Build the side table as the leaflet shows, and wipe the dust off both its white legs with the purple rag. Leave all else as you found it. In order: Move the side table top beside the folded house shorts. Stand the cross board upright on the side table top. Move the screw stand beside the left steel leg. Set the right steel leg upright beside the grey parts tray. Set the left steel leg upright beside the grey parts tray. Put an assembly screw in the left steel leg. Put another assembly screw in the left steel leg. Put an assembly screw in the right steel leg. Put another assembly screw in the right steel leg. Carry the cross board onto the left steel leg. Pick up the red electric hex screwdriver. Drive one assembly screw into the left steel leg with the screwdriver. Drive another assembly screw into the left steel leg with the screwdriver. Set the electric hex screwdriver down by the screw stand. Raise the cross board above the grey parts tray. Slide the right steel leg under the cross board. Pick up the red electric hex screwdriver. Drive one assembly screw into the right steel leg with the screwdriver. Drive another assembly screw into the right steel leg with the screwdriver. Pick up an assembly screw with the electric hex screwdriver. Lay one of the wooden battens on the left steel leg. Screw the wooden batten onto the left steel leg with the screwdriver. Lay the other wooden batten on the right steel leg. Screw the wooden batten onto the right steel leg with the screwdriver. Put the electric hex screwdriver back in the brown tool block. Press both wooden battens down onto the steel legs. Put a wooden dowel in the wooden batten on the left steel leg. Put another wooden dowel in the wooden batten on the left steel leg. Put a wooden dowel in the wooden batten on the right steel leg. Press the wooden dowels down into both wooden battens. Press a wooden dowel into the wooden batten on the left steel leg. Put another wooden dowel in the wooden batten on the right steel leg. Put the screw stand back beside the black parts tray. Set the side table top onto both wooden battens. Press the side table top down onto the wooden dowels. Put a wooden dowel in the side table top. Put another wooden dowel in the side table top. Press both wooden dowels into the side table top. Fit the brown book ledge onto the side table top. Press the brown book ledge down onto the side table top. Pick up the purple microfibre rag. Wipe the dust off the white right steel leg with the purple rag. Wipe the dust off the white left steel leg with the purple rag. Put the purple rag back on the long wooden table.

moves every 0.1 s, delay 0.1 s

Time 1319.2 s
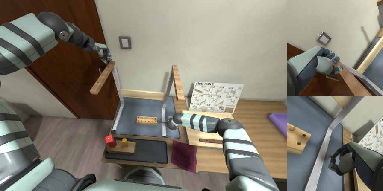C548 R550688342487599500545506589000t514530590i516545591m506537555r492535549e591598291 L452569377513599508469512406018t513476604i520445606m506446605r492466555e412530286 E506548

R485477500501494515500 L542491462500499497500
R483479501502494514500 L542493463500499497500
R480481501503495513500 L541497464500499496500
R478482502503496513500t501504499i500496498m500501499r500501499e508500494 L537504466500499495500
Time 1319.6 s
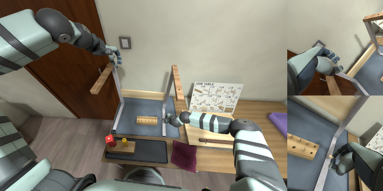C548 R541678343464593500534513593000t514530590i516545591m506537555r492535549e600592287 L472566360518598509471514405018t513476604i520445606m506446605r492466555e410527280 E506548

R478483502503495513500e506503494 L530519471500500494500
R477485501503495512500 L524535477500502493500
R475486501502496512500 L519545481500502492500
R473488500502495512500 L517549482501502492500
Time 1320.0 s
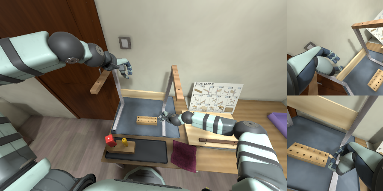C548 R530671344448585500525515596000t515530591i516545592m506538554r492536548e601593286 L484579350528596510472518406018t513476604i520445606m506445605r492466555e406531282 E506548

R473489499502495511500 L517551482501502492500
R474490499501495511500 L518550482501502492500e495527519
R476490499501496510500 L519550482501502492500e497530521
R479491499502496509500 L519550482501502492500
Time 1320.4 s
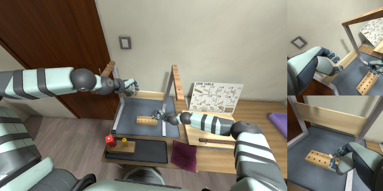C548 R520667344436577498516517597000t515530591i516545592m506538554r492536548e600594286 L491599343538592510471522407018t513476604i520445606m506445605r492466555e404539287 E506548

R485494499501497506500 L518550482501502492500
R492497499500499504500 L517549483501502491500
R497498499 L515550488500503490500
L511550494500504490500
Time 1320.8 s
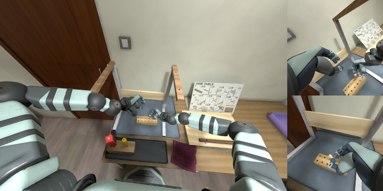C548 R513664344430571496512517598000t515530591i516545592m506538554r492536548e599596287 L501624335551586509471527408018t513476604i520445606m506445605r492466555e404559298 E506548

L504549507499507489500
L498548518498509487500
L497545521498510487500e504544503
L500539519498509489500
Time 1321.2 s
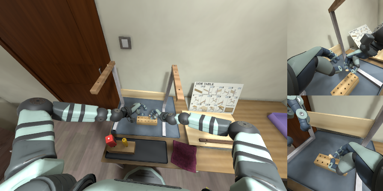C548 R514664344430571497512517598000t515530591i516545592m506538554r492536548e599596286 L502645341566575499466529411018t513476604i520445606m506445605r492466555e404580300 E506548

L506529511499506493500
L510520503
L509511500
L506505499500500500500
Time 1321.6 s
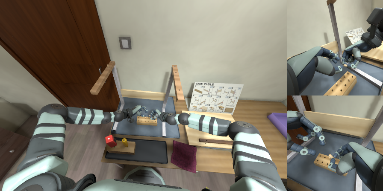C548 R514665343430571496512517598000t515530591i516545592m506538554r492536548e599596286 L505655343570571495463530412018t513476604i520445606m506445605r492466555e409587302 E506548

hold
hold
hold
hold
hold
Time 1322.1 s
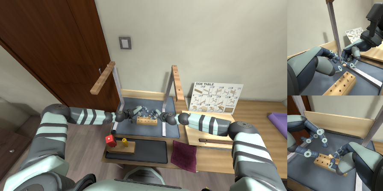C548 R514665344430571496512517598000t515530591i516545592m506538554r492536548e599596286 L506655343570571494463530412018t513476604i520445606m506445605r492466555e410589303 E506548

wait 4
L500499500
hold
hold
hold
L501500499
L502502499
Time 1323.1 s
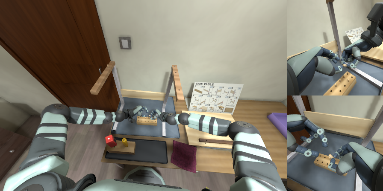C548 R514665344430571496512517598000t515530591i516545592m506538554r492536548e599596286 L506655344570571494463530412018t513476604i520445606m506445605r492466555e410589303 E506548

L504504500
L506506500
L508507500
L508507500
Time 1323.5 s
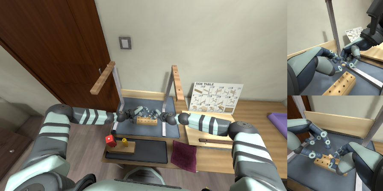C548 R514665344430571496512517598000t515530591i516545592m506538554r492536548e599596286 L508658344570571494463530412018t513476604i520445606m506445605r492466555e413591304 E506548

L506506499
L505505499
L504504499
L504503499
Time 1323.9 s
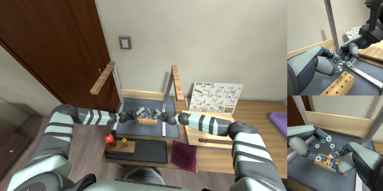C548 R514665344430571496512517598000t515530591i516545592m506538554r492536548e599596286 L510660344570571494463530412018t513476604i520445606m506445605r492466555e415592305 E506548

hold
L501500499
hold
L500500498
hold
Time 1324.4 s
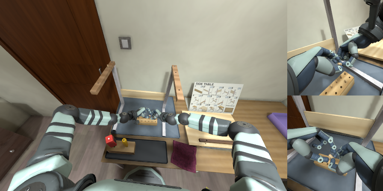C548 R514665344430571496512517598000t515530591i516545592m506538554r492536548e599596286 L511661344570571494463530412018t513476604i520445606m506445605r492466555e416593305 E506548

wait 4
Lt500497500i500504500m500503500
L500500499t500496500i500506500m500505500
Li500506499
L501500499t500496500i500506499m500505500
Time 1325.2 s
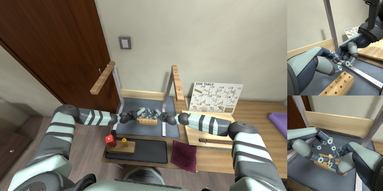C548 R514665344430571496512517598000t515530591i516545592m506538554r492536548e599596286 L511662344570571494463530412013t513474604i520448606m506448605r492466555e416593305 E506548

Li500505500m500505500
L500499499t500497500i500504500m500505500
Li500505500m500505500
Lt500498499i500501499m499501499
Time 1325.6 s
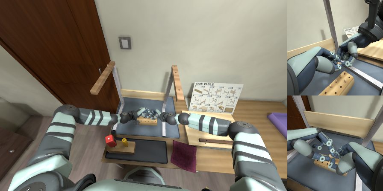C548 R514665344430571496512517598000t515530591i516545592m506538554r492536548e599596286 L512662344570571494463530412004t513470604i520454606m506454605r492466555e417594305 E506548

Lt500493498i499503498m499502498r500500498
hold
Lt501494498r500500497
Lt501494498i499504499
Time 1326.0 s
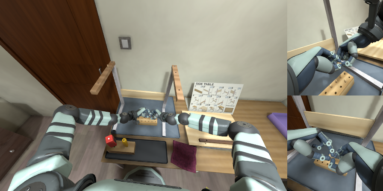C548 R514665344430571496512517598000t515530591i516545592m506538554r492536548e599596286 L512662344570571494463530412000t512468604i520455605m505456604r492466553e417594305 E506548

Lt501493497i499505498m500502499r500500498
Lr500500498
Lt501493498i499506498r500500498
Lm500502499r500500498
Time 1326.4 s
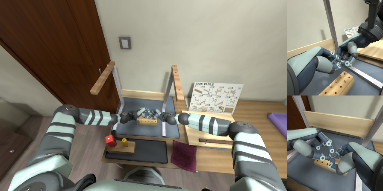C548 R514665344430571496512517598000t515530591i516545592m506538554r492536548e599596286 L512662344570571494463530412000t513468603i520455605m505457604r492466551e417594305 E506548

Lr500500498
Lt502492497m500502499r500499498
Lt501491497
Lm500502499r500499499
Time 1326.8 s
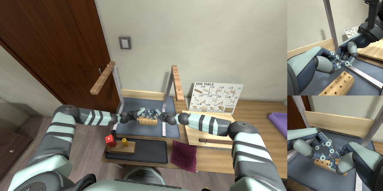C548 R514665344430571496512517598000t515530591i516545592m506538554r492536548e599596286 L512662344570571494463530412000t513467603i520455605m505457603r492465548e417594305 E506548

hold
hold
Lt501493498i498505498m500501500
Lt501498499i499501499m500497501r500500503
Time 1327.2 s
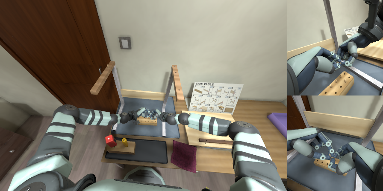C548 R514665344430571496512517598000t515530591i516546592m506538554r492536548e599596286 L512662344570571494463530412000t512467603i520455605m505458603r492465548e417594305 E506548

Lt500503501i500496500m500493502r500500506
Lt500505501i500495500m500492502r500500506
Lm500493501r500501504
Lt500503500m500497500r500501503
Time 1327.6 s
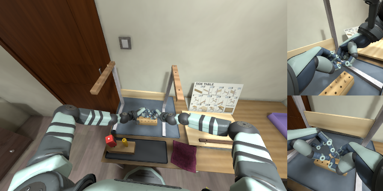C548 R514665344430571496512517598000t515530591i516545592m506538554r492536548e599596286 L512662344570571494463530412005t512469604i520452605m505452605r492465553e417594305 E506548

Lt500501500
Lm500501500
hold
Rt499503498i501495497
hold
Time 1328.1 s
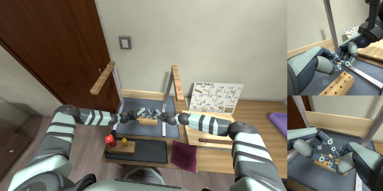C548 R514665344430571496512517598000t515530591i516545592m506538554r492536548e599596286 L512662344570571494463530412010t512472604i520450605m505450605r492466556e417594305 E506548

hold
Lt500497500i500504500m500503500
Lt501497499i499502499m500501499
Lt501493498i499504499m500503499r500500498
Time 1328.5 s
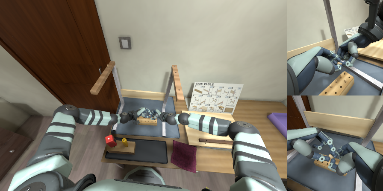C548 R514665344430571496512517598000t514530590i516545592m506538554r492536548e599596286 L512662344570571494463530412006t512470604i520452605m505452605r492466556e417594305 E506548

Lt500498500i500501500m500502500r500500499
Lt500499500m501500500
Lt501495498i500503499m500501499r500500499
Lt501490496i499504498m500503498r500500498
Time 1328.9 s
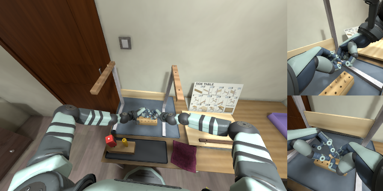C548 R514665344430571496512517598000t514530590i516545591m506538554r492536548e599596286 L512662344570571494463530412003t513469604i520453605m505453604r492466554e417594305 E506548

Lt501491497i499504498
Li499505498r500500498
Lr500500498
Lr500500498
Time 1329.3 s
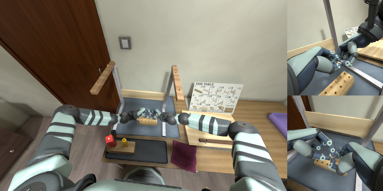C548 R514665344430571496512517598000t515530590i516545591m506538554r492536548e599596286 L512662344570571494463530412000t512466603i520453605m505456603r492466551e417594305 E506548

Lm500501500r500500498
Lr500500498
Lr500500498
Li498506498r500499498
hold
Lr500499499
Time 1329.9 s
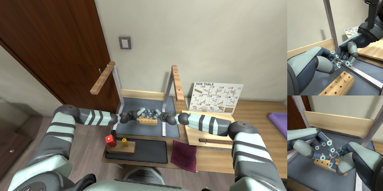C548 R514665344430571496512517598000t515530590i516545591m506538554r492536548e599596286 L512662344570571494463530412000t512467603i520453605m505456603r492465548e417594305 E506548

Lr500499499
Lm500501500
Rt500502500i500498499
Rt499500500i500499500
Rt500499500i500501500
